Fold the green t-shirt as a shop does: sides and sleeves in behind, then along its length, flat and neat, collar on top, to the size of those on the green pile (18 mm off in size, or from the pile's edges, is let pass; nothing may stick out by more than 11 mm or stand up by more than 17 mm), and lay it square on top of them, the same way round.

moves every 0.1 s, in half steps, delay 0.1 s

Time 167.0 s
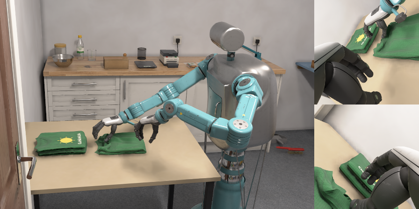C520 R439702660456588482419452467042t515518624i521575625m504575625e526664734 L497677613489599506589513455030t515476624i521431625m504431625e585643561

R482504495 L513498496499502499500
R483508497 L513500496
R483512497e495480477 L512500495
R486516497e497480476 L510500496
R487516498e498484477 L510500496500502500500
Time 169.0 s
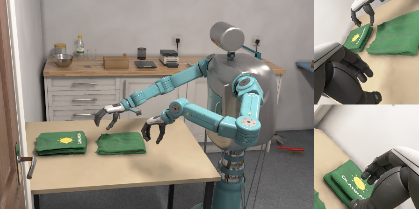C520 R443686664455588482419452467042t515518624i521575625m504575625e519656746 L504677611491600505587510451030t515476624i521431625m504431625e590640559

hold
hold
R499514520503494497500
R501530540505486493500
R502536550505482490500
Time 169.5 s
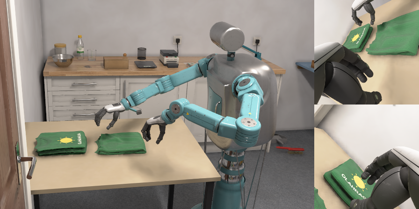C520 R443689668458589481419454462042t515518624i521575625m504575625e519656750 L505677611491600505587510451030t515476624i521431625m504431625e590640559

R500534547505482490500
R498532540505482490500
R499532534505482490500
R499528525505482490500
R497526517506484492500
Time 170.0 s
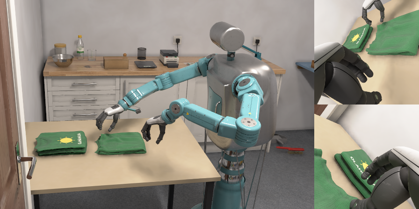C520 R443698678469593479423463448042t515518624i521575625m504575625e519653759 L505677611491600505587510451030t515476624i521431625m504431625e590640559

R495524510
R496524504
R494524503
R493522501
R492522500
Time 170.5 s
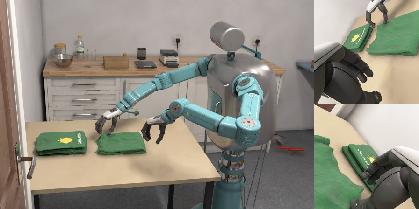C520 R442704679472594480425465444042t515518624i521575625m504575625e519654758 L505677611491600505587510451030t515476624i521431625m504431625e590640559

R493520498
R494514500
R496510501
R497506500
R499502499
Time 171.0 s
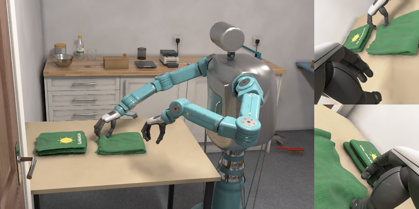C520 R441707679472594480424465444042t515518624i521575625m504575625e519655756 L505677611491600505587510451030t515476624i521431625m504431625e590640559

R501494499
R504488499
R506480497
R509470498
R512458495
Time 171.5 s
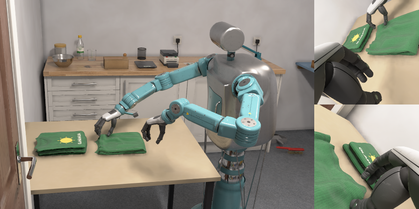C520 R442703679472594480425465444042t515518624i521575625m504575625e519654757 L504677611491600505587510451030t515476624i521431625m504431625e590640559

R513456496e491476517
R510470496e493480510
Re496492504
hold
hold
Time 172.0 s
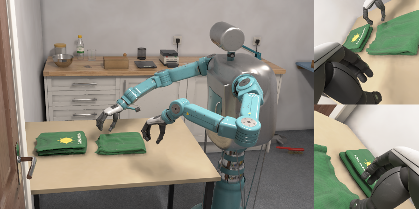C520 R444697678472594480424465444042t515518624i521575625m504575625e518650760 L505677611491600505587510451030t515476624i521431625m504431625e590640559

hold
R513500491503490497500t500494500i500505500m500506500
R528500483507482493500t500489500i500511500m500511500
R535498479510478493500t500484500i500516500m500515500
R535500479510478493500t500483500i500517500m500517500
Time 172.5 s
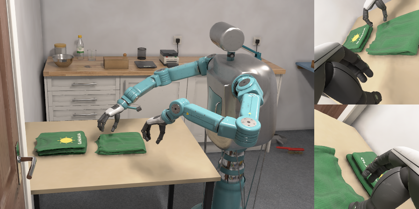C520 R448697675477595481429470436063t515508624i521586626m504586626e516647760 L504677611491600505587510451030t515476624i521431625m504431625e590640559

R535502479509478495500t500483500i500514500m500517500
R530502480509478495500t500485499i500514499m500515500
R529502481509478495500
R526502484510478493500
R525502483510478493500
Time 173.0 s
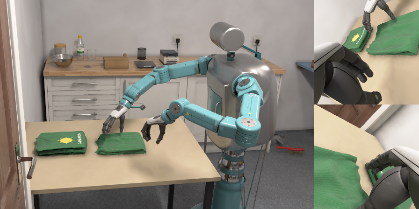C520 R457698670485598485443479421096t515489623i521605624m504606626e515643757 L505677611491600505587510451030t515476624i521431625m504431625e590640559

R523502484510478493500
R520504487509478492500
R519504488507478493500
R516504488509478495500
R513506491509478495500
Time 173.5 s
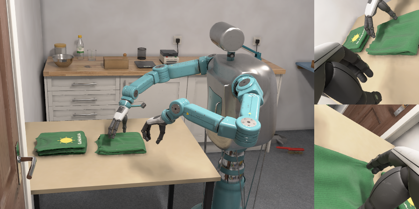C520 R462699667493599491458489410096t515488623i521605624m504606626e514642752 L505677611491600505587510451030t515476624i521431625m504431625e590640559

R509506492510478493500
R509508495510478493500
R506508495509478495500
R504508496509480495500
R501510499506486497500
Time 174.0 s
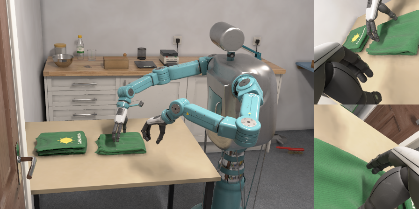C520 R464701666500600499477499403096t515488623i521605624m504606626e514642743 L505677611491600505587510451030t515476624i521431625m504431625e590640559

R500514500
R499522501
R500524500
R500524500
R500522500
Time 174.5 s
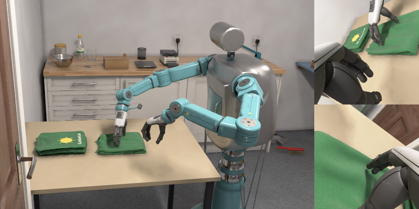C520 R464706666500600500479500402096t515488623i521605624m504606626e515645740 L504677611491600505587510451030t515476624i521431625m504431625e590640559

R500520500
R499514499
R500510500
R500510500
hold
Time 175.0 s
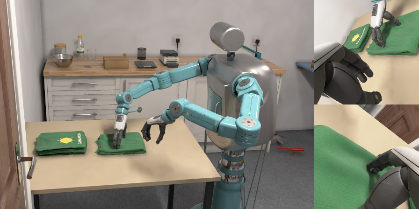C520 R464709666500600500479500402096t515488623i521605624m504606626e516647739 L505677611491600505587510451030t515476624i521431625m504431625e590640559

hold
hold
hold
Rm500500499
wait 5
Rm500500501
Ri499499500
Ri499498500
Rt501501499i499497500
Rt501502500i500496501
Ri500496502m500501500
Rt500503501i500494502
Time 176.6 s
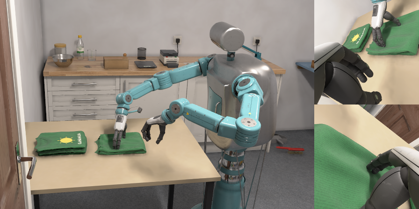C520 R464710666500600500479500402096t516488622i520602624m504606626e516647739 L505677611491600505587510451030t515476624i521431625m504431625e590640559

Rt500504501i500494502
Rt500504501i500495501
Ri500496501
Rt500502500
hold
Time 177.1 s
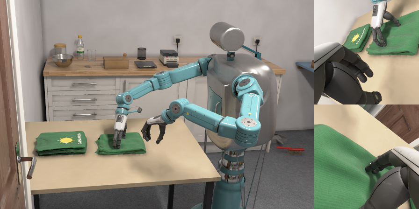C520 R464710666500600500479500402095t516492623i521597626m504606625e516647739 L505677611491600505587510451030t515476624i521431625m504431625e590640559

Ri501497500m500500499
Ri501498500
hold
Rm500501500
Ri500498501
Ri500497501
hold
hold
hold
hold
Ri500498500
hold
hold
hold
Rm500500501
hold
hold
Ri500497501
hold
hold
hold
Rm500501499
Ri499498500
Rt501500500
Ri500499500
hold
Rt500501500
hold
hold
Rm500499500
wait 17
R500502506501506499500
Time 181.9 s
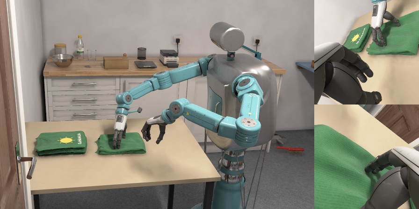C520 R464710666500600500479499402094t516492623i521596626m504606625e516647739 L505677611491600505587510451030t515476624i521431625m504431625e590640559

R501504510501512499500
R501504516500516500500e494492532
R504504519500516500500
R503502521500518500500i500498501
R503504521500520500500
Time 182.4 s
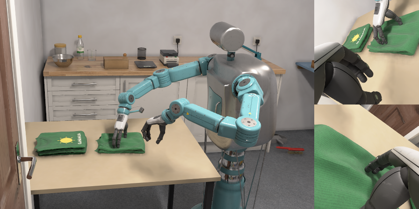C520 R465710669500600499467499406094t516492623i521597626m504606625e515646746 L505677611491600505587510451030t515476624i521431625m504431625e590640559

R503504524500522500500
R503502524501522499500i500498500
R502504526501522499500i500499500
R500504524501524499500
R502502523500524500500i499500500
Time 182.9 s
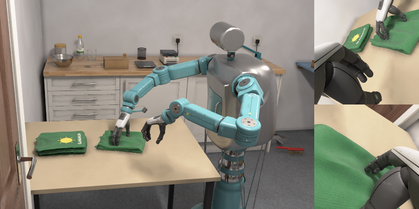C520 R466710674500600499449499414094t516492623i521597627m504606625e515644755 L505677611491600505587510451030t515476624i521431625m504431625e590640559

R502502523501522501500i499500500
R502504523503520500500
R502504520501518499500i500500499
R501504518501516499500i500500499
R501504516500514500500i500501500
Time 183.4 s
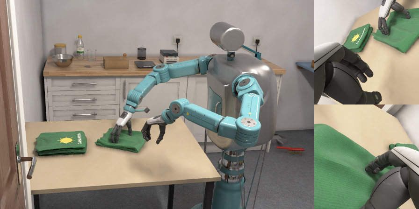C520 R466710679500600500435500424095t516493623i521598626m504606625e515643760 L505677611491600505587510451030t515476624i521431625m504431625e590640559

R501502510i500499501
R501502504500504500500m500500501
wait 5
Ri500499500
hold
hold
Rt501500500m500500499
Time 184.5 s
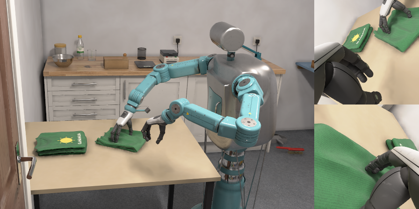C520 R466710680499600500432499426095t516493623i520599626m504607625e515643761 L505677611491600505587510451030t515476624i521431625m504431625e590640559

hold
Ri499499500
hold
hold
Ri500498500
R499502501t501499500
Ri500497501
Ri500497501
Rm500500501
Rt501500500i500497501
hold
hold
hold
Ri500498500
Ri500499500
hold
Ri499500500
Rm499500499
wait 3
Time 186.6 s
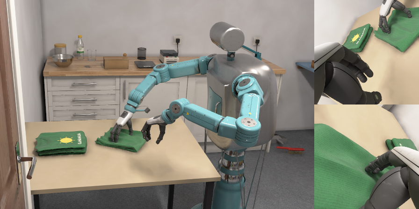C520 R466710681499600500432499426095t517492623i521598626m504606625e515643761 L505677611491600505587510451030t515476624i521431625m504431625e590640559

Ri501500500m501500501
hold
hold
hold
Rt501500500
Rm500500499
hold
hold
Ri499500500
hold
hold
hold
hold
hold
hold
hold
hold
hold
hold
hold
hold
hold
Ri501500500
hold
hold
hold
hold
Ri499500500
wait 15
Rt500500499
hold
Ri500499500
hold
Rt500500501
hold
hold
Ri500499500
hold
Ri500498501
hold
Ri500497501
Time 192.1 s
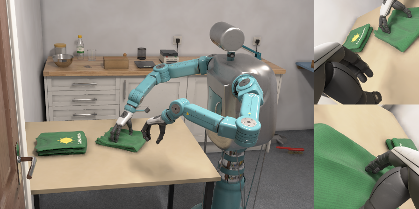C520 R466710681499600500432499426095t517492623i521597626m504606625e515643761 L505677611491600505587510451030t515476624i521431625m504431625e590640559

Ri500498500
hold
Ri500499500
hold
Ri500499500
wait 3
Ri500498501
hold
Ri500497501
hold
R501502504501504499500
R501502510501510499500i499499500
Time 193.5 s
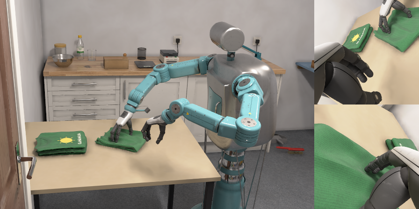C520 R466710681499600500432499426095t517492623i521597627m504606625e515643761 L505677611491600505587510451030t515476624i521431625m504431625e590640559

R501502516501514499500e501496510
R501504518500516500500i499500500e502496514
R501502518500518500500
R499502520500520500500
R498502521500522500500i500500499
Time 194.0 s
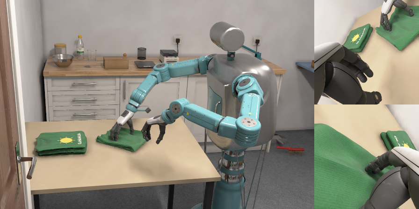C520 R466709684500600500423500436095t517492623i520598626m504606625e516643764 L505677611491600505587510451030t515476624i521431625m504431625e590640559

R498502521500522500500
R499502523501522499500
R498502524501524499500i500499501
R498502524500524500500i500497502m500500501
R498502524500524500500i500497501
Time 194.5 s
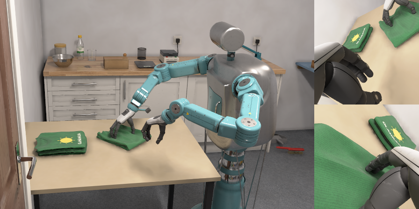C520 R466710690500600500412500453096t517492623i521598626m504607625e517644767 L505677611491600505587510451030t515476624i521431625m504431625e590640559

R498502524500524500500
R496502525501526499500i500500499m499499500
R496502525503526500500
R495502524501526501500
R496502523500526500500e500500503
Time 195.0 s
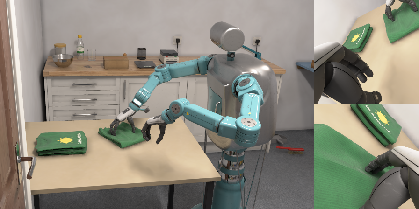C520 R465709696500600500404500473095t517492623i521597626m504606625e518646769 L505677611491600505587510451030t515476624i521431625m504431625e590640559

R496502523500524500500i500498501e499498501
R495502524500524500500i500497501
R495502524500524500500m500501500
R493502522501524499500
R495502521501522499500i499499500
